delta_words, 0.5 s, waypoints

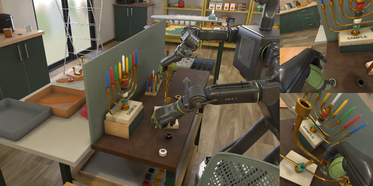R 143 488 1150, -1 100 3, -100 -1 6, 15, tips 15 31 124, 24 60 125, 5 60 125, -10 43 56, -22 42 51. L 98 563 837, -1 92 38, 100 0 3, 37, tips 15 -11 124, 15 -82 126, 6 -43 74, -10 -41 66, -22 -40 59. Base. Camera 1542, 0 45 89, 100 0 0

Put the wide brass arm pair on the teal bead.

R left 1 away 1 tipaway 0 close 15t504533486i497483493m500485493r500500500l500500500 L right 5 down 125 near 11 tipaway 0 open 1t500501500m500500500r500500500l500500500 B500500500
